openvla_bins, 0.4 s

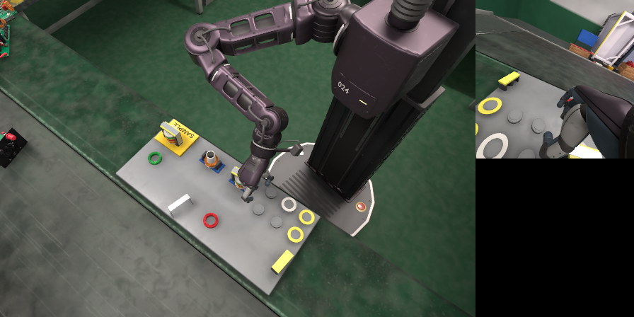R 58 90 831, 22 64 74, -71 62 -33, 30, tips 13 10 92, 13 69 92, 5 36 62, -9 33 55, -18 32 50. Base. Camera 1617, 0 -48 -87

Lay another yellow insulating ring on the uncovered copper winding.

180 180 118 97 162 131 100 128 128 128 128 128 128 128 128 128 128 128 128 128 129 128 128 128 128
